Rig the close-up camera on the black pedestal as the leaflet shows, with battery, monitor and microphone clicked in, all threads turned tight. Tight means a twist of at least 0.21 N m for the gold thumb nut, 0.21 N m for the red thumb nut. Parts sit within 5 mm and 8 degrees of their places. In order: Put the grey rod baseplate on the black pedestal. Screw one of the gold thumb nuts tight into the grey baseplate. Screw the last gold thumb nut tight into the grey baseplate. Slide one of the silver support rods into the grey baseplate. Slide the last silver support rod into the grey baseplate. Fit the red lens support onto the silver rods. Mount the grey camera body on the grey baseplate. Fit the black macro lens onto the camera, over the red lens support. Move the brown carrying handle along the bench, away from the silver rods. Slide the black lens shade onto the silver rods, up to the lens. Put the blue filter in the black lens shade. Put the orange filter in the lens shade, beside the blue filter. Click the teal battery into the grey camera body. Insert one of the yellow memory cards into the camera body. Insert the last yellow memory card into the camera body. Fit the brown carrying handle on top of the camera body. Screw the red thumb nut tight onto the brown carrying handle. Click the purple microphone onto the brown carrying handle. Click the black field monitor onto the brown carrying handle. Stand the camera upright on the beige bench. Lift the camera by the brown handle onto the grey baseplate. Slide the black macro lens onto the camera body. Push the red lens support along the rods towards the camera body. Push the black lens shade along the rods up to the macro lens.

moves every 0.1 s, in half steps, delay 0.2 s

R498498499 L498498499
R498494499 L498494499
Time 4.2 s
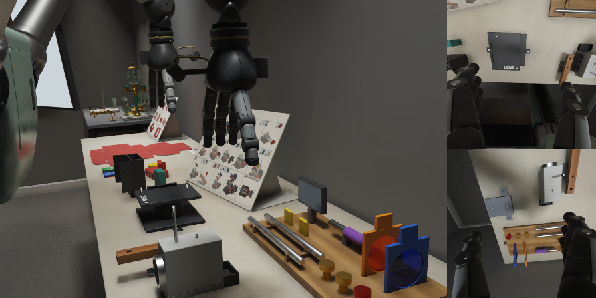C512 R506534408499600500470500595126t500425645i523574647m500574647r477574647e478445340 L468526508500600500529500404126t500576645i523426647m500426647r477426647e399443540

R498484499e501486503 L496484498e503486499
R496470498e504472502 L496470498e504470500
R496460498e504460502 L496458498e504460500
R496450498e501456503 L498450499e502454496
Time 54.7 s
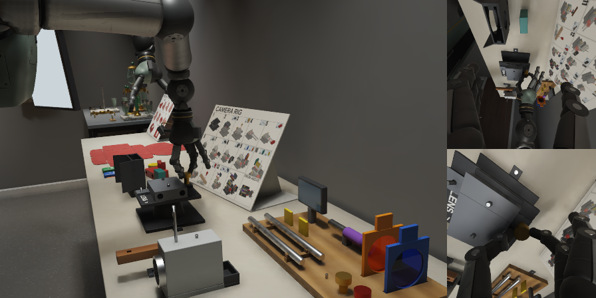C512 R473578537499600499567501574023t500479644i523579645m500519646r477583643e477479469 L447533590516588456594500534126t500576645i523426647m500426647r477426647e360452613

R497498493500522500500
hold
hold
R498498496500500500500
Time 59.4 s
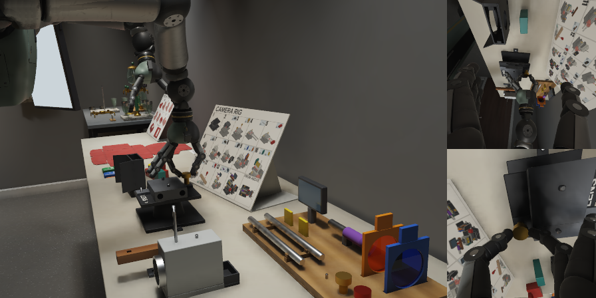C512 R473578537498600499401498490023t500478644i523596635m500518646r477597633e477472470 L447533590516588456594500534126t500576645i523426647m500426647r477426647e360451613

R499498495500606500500r500493505e502528497
R498498496498604499500r500493504e495510504
R498498496498606499500i500499501r500493504e494496510
R499498495498606499500r500494504e495500504
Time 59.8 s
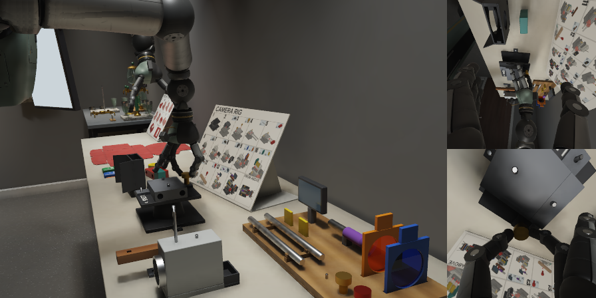C512 R473578537499600500424499565022t500479644i523590640m500519646r477590639e477478469 L447533590516588456594500534126t500576645i523426647m500426647r477426647e360451613

R499498495498606499500r500493503e495502504
R499498495500604500500e499504502
R498498496500604500500t500510496r500498501e498502503
R496498495498606499500r500497501e495502509
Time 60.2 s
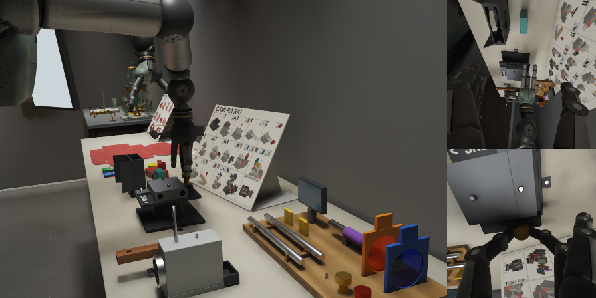C512 R474578537498600499493501600022t500479644i523589640m500519646r477582644e477478469 L447533590516588456594500534126t500576645i523426647m500426647r477426647e360451613

R496498495498606499500e495504504
R496498495498604499500
R496498495498598499500
R497498493500560500500
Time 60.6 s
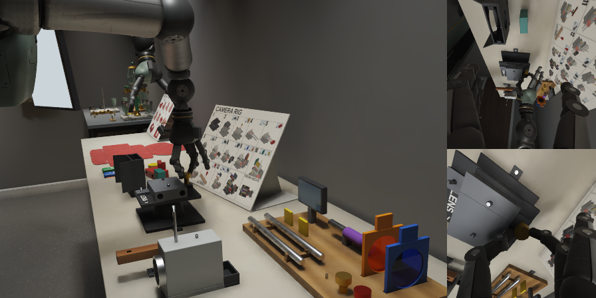C512 R474578537499600499567501574023t500479644i523589640m500519646r477578645e477480468 L447533590516588456594500534126t500576645i523426647m500426647r477426647e360451613

hold
R496498495500502500500
hold
R498498496500500500500
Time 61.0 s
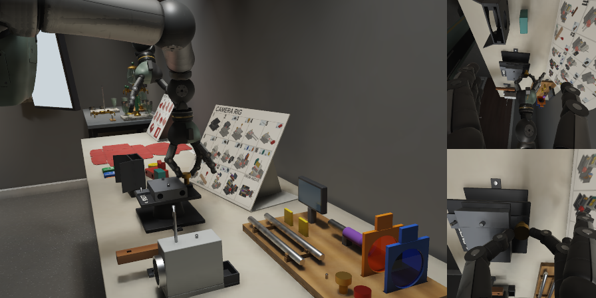C512 R474578537499600500590501544022t500479644i523589640m500519646r477577645e478482468 L447533590516588456594500534126t500576645i523426647m500426647r477426647e360451613

hold
hold
hold
R498498496500500500500
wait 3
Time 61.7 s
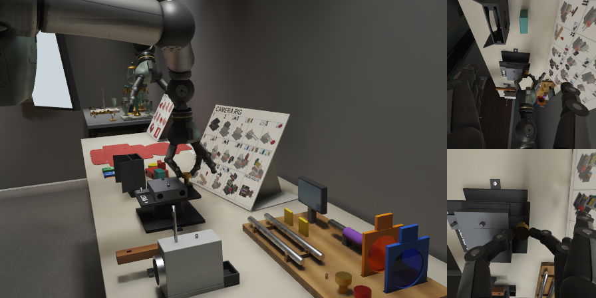C512 R474578537499600500590501544023t500479644i523589640m500519646r477577645e478482468 L447533590516588456594500534126t500576645i523426647m500426647r477426647e360451613

Rt500510497
R498498496500498500500t500505499m500492498
R496498495499490502500t500499500m500500501
R496498495499452502500m500501500
R498498496500414500500
R498498496502398501500t500499500m500500499
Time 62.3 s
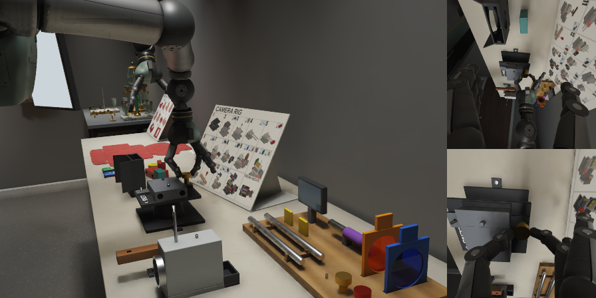C512 R473578536499600499582502558026t500478645i523589640m500522647r477577645e477481468 L447533590516588456594500534126t500576645i523426647m500426647r477426647e360451613

R498498496502394501500t500498500i500501499m500500499r500502499e496466511
R499498497502394501500t500497500m500501499
R499496497502394501500
R499496497502394501500m500501500
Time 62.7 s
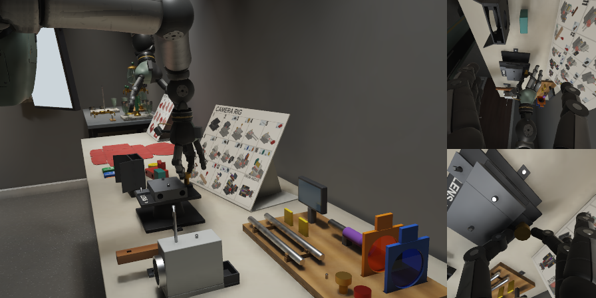C512 R473578536499600499517501599029t500477645i523589640m500523646r477578644e477475470 L447533590516588456594500534126t500576645i523426647m500426647r477426647e360451613

R499498497500394500500i500504497r500507497
R499498497500394500500t500498500i500508494m500501501r500515492
R499498497502392501500i500510493r500516490e495486509
R499498497502394501500i500508493r500514490e498500503
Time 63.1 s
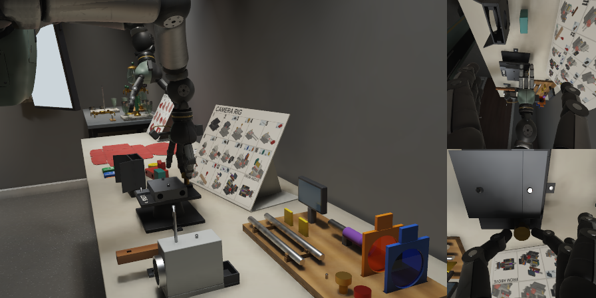C512 R473578536498600499440500580031t500475645i523593637m500524646r477585641e475469472 L447533590516588456594500534126t500576645i523426647m500426647r477426647e360451613

R499498497502396501500i500505495m500501500r500510492e497498505
R499498497503396499500i500503497e495498504
R498498496501394498500i500502498r500504497e497498505
R498500496500392500500e497508505
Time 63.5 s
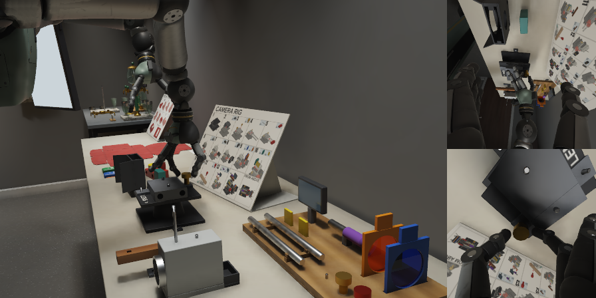C512 R473578537498600500401499513034t500474645i523598633m500525647r477599631e475467472 L447533590516588456594500534126t500576645i523426647m500426647r477426647e360451613

R499498497500402500500r500502499e497504505
R498500496500438500500i500502498
hold
hold
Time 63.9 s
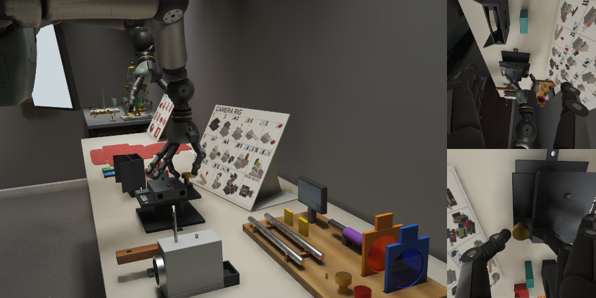C512 R473578536499600499414499449034t500474645i523596635m500525647r477603629e475467472 L447533590516588456594500534126t500576645i523426647m500426647r477426647e360451613

hold
Rt500503500i500507494m500497500
R499498497t500504500m500495500
Rt500504500i500507494
R499498497500502500500t500504500m500495500
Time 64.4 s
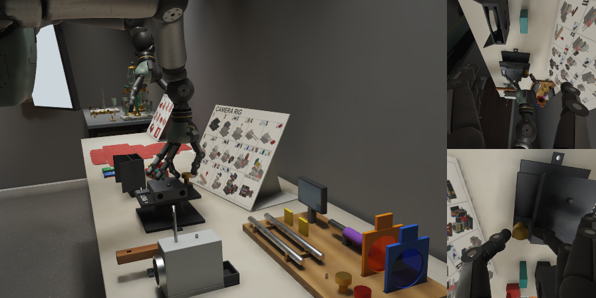C512 R473578536499600499415499448030t500475645i523598633m500523647r477603629e475467472 L447533590516588456594500534126t500576645i523426647m500426647r477426647e360451613

Rt500504500m500496500
R498498496500508500500t500503499i500501498m500494498
R498498496500546500500t500507498i500498502m500488496r500497503
R498498496500586500500t500511496i500495504m500483493r500493506
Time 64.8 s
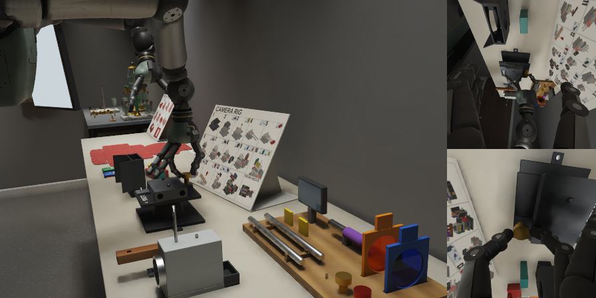C512 R473578536499600499413498450025t500477645i523601631m500520647r477602629e475467472 L447533590516588456594500534126t500576645i523426647m500426647r477426647e360451613

R500498496500602500500i500494505r500492506
R500498496500604500500t500513496i500493505m500484494r500493506
R499498495498606499500i500493505r500494505
R499498495498606499500t500512496r500493504e499528497
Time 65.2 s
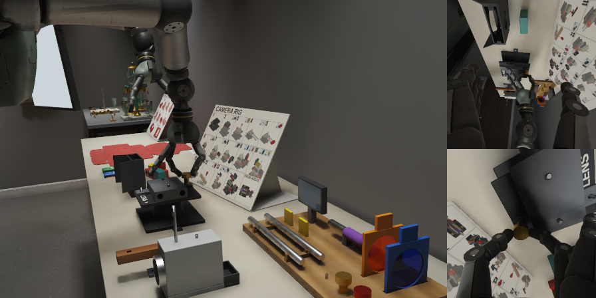C512 R473578537498600500402498519023t500478644i523594636m500518646r477595636e477475470 L447533590516588456594500534126t500576645i523426647m500426647r477426647e360451613

R498498496498604499500i500494504m500483494e496510500
R498498496498606499500e494498506
R499498495498604499500e496500507
R497498493499604497500e498500508
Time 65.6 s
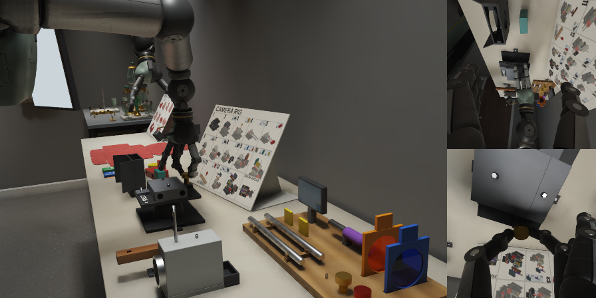C512 R474578537498600499446500584022t500479644i523587641m500519646r477584643e477478469 L447533590516588456594500534126t500576645i523426647m500426647r477426647e360451613

R496498495499604497500e496498507
R498498496500608500500e497502505
R496498495500606500500e497502505
R496498495498606499500
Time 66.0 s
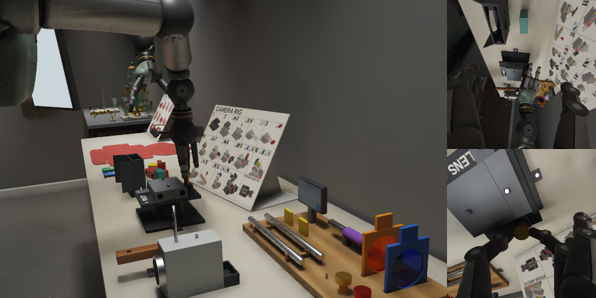C512 R474578537499600499522501597022t500479644i523586642m500519646r477583644e477478469 L447533590516588456594500534126t500576645i523426647m500426647r477426647e360451613

R496498495498606499500e496520502
R496498495500598500500
R496498495500560500500
R496498495500522500500
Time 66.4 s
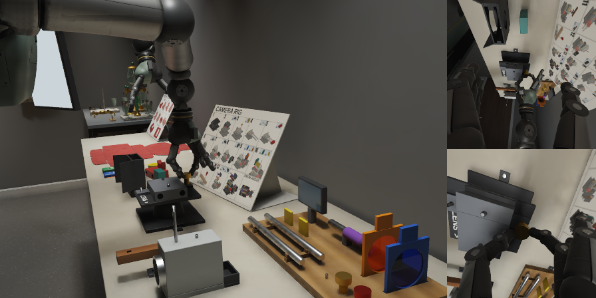C512 R474578537499600499584501554022t500479644i523586642m500519646r477583644e478481468 L447533590516588456594500534126t500576645i523426647m500426647r477426647e360451613

hold
hold
R498498496500500500500
hold
hold
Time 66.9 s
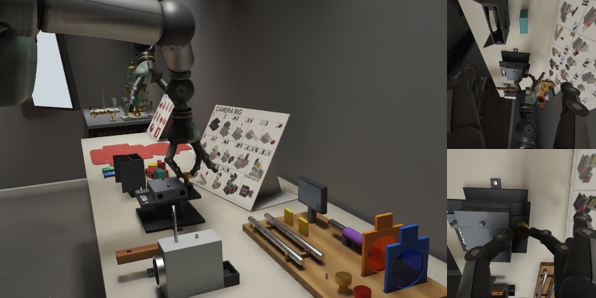C512 R474578537499600500590501544022t500479644i523586642m500519646r477583644e478482468 L447533590516588456594500534126t500576645i523426647m500426647r477426647e360451613

hold
Rt500509497m500485495r500505497
R498498496499488502500t500504499m500493498r500502499
R498498496499452502500t500499500m500500501r500500501
R498498496502414501500m500501500r500499501
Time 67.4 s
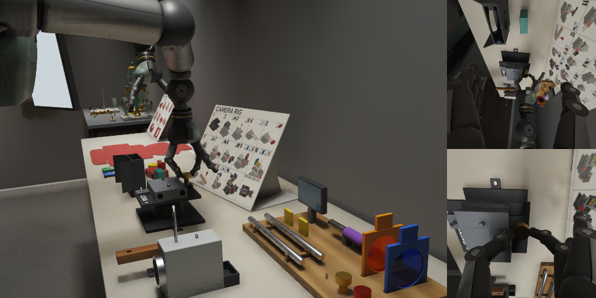C512 R474578537499600499589501545023t500479644i523586642m500519646r477584643e477482468 L447533590516588456594500534126t500576645i523426647m500426647r477426647e360451613

R498498496502396501500t500499500
R498498496502392501500t500499500m500500499r500497502e495468516
R497498498502394501500t500497500i500504497m500502499r500504497
R497496498500392500500t500496500m500503499r500505497
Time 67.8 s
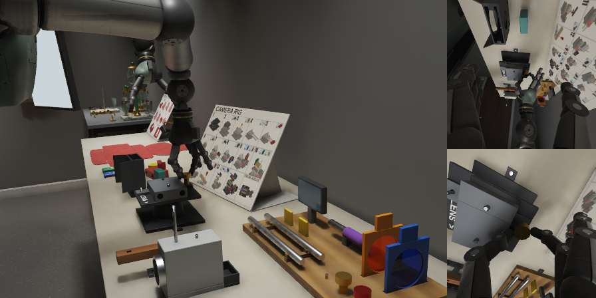C512 R474578536498600499545501589027t500478645i523586642m500522647r477583644e477476469 L447533590516588456594500534126t500576645i523426647m500426647r477426647e360451613

R499498497500392500500t500497500m500503500
R499498497502396501500i500506496r500507496e489468514
R499498497502394501500t500499500i500509494r500512491e493474512
R499498497502392501500t500499500i500510493r500509494e495486509
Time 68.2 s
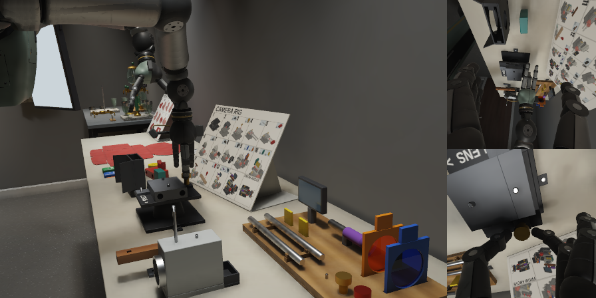C512 R473578536499600499467501594033t500475645i523590639m500525646r477586642e476470472 L447533590516588456594500534126t500576645i523426647m500426647r477426647e360451613

R499498497502392501500i500508494r500513490e498502503
R500498496500394500500i500505496e500502504
R500498496500394500500i500503497r500507494e497504505
R499498497502394501500i500502498e498502503
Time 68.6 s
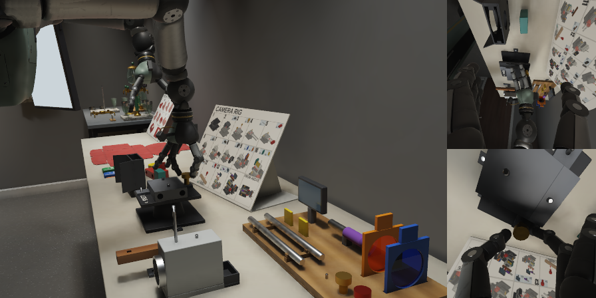C512 R473578536498600499409499541034t500474645i523600632m500525647r477597634e475468472 L447533590516588456594500534126t500576645i523426647m500426647r477426647e360451613

R497498498502396501500i500502498r500502498e501502503
R498498496503402499500i500504497e497506501
R499498497501440498500 Le504498500
R499498497500480500500i500502498r500503498e500506504
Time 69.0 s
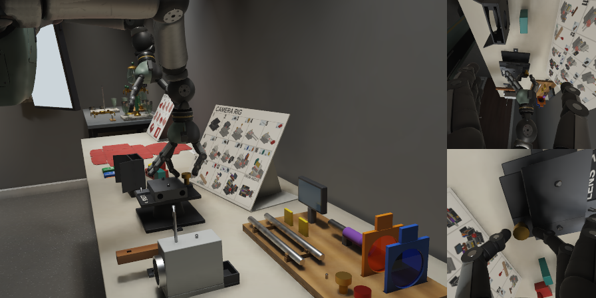C512 R473578536498600499407498463034t500474645i523600632m500525647r477601631e475468472 L447533590516588456594500534126t500576645i523426647m500426647r477426647e360452613

hold
Rr500502498
R499496497t500502500m500498500
R498496496t500505500m500495500
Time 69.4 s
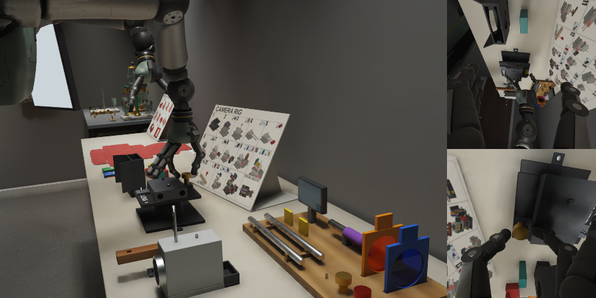C512 R473578536498600499415498447034t500474645i523603629m500525647r477602629e475468472 L447533590516588456594500534126t500576645i523426647m500426647r477426647e360451614

R497498493
Rt500505500m500495500
R498498496500502500500t500501500m500498500
Rt500505499i500498502m500494498r500497502
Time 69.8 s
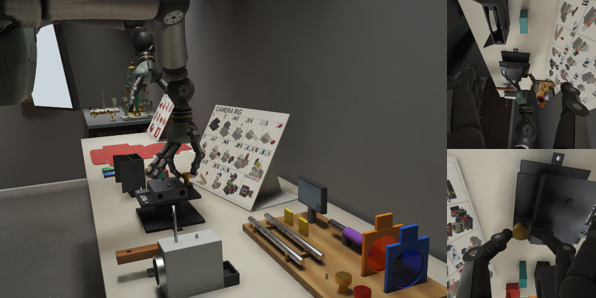C512 R473578536499600499415499447027t500476645i523603629m500521647r477603629e476468471 L447533590516588456594500534126t500576645i523426647m500426647r477426647e360451613

R496498495500508500500t500509497i500494505m500488495r500494505
R496498495500546500500t500512496m500484494r500494505
R498498496500586500500i500494505r500494505
R498498496498602499500t500513496i500494505m500485495r500494505
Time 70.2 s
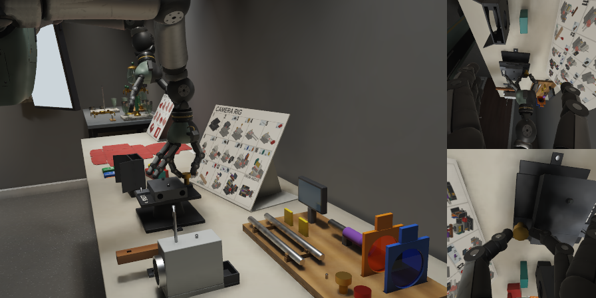C512 R473578536499600499411499454023t500477645i523599632m500518646r477599632e476470471 L447533590516588456594500534126t500576645i523426647m500426647r477426647e360451613

R499498495498604499500i500494505r500493505
R499498495500606500500i500493505r500493504
R499498495500606500500m500484494r500493504e501516498
R499498495498606499500r500493504e496502507
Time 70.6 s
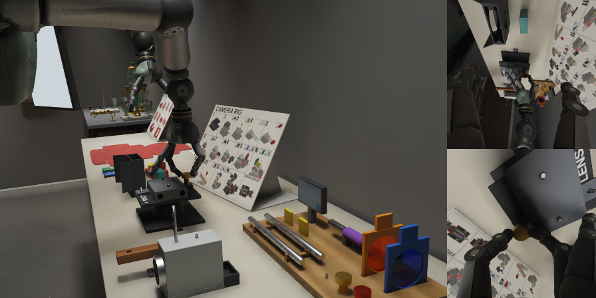C512 R473578536499600499404499528022t500479645i523593637m500518646r477592637e478477468 L447533590516588456594500534126t500576645i523426647m500426647r477426647e360451613

R499498495498606499500i500497502r500493504e496500507
R500498496498606499500i500497502r500493504e495498504
R500498496498606499500r500493503e495504504
R501498494498606499500e496502502
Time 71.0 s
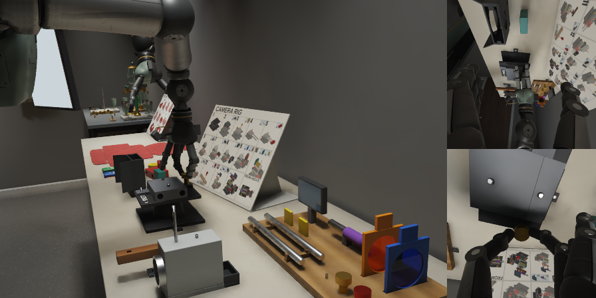C512 R473578536498600499454500589022t500480645i523588640m500519646r477584642e478477469 L447533590516588455594500534126t500576645i523426647m500426647r477426647e360451613

R501498494498606499500e495496504
R501498494499604497500e497500505
R501498491499608497500
R501498491498606499500
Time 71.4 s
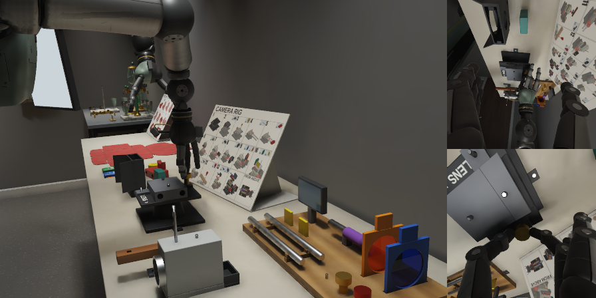C512 R473578537499600499541501591022t500480645i523586642m500520646r477578645e477478469 L447533590516588456594500534126t500576645i523426647m500426647r477426647e360451613

R501500491498600499500e497524498
R502500489498560499500
hold
R500498488500504500500
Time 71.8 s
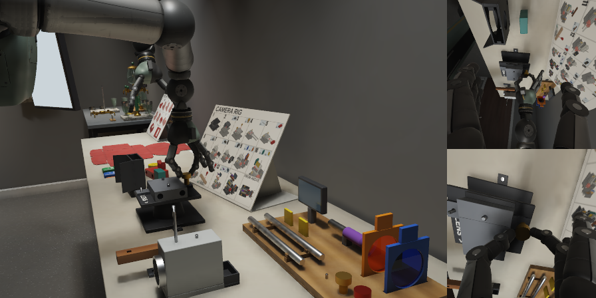C512 R473578537499600500587501549022t500481644i523586642m500521646r477578645e478482468 L447533590516588456594500534126t500576645i523426647m500426647r477426647e360451613

hold
hold
R499498495500500500500
hold
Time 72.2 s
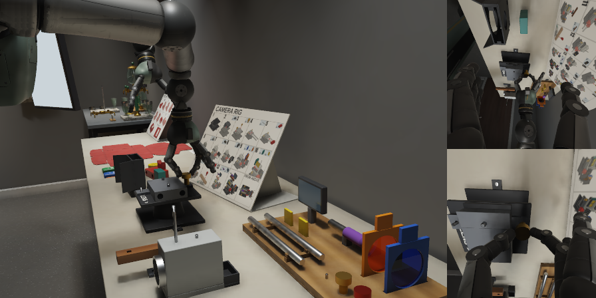C512 R473578537498600500589501545022t500481644i523586642m500521647r477578645e478482467 L447533590516588455594500534126t500576645i523426647m500426647r477426647e360451613

hold
hold
R498498496500500500500
hold
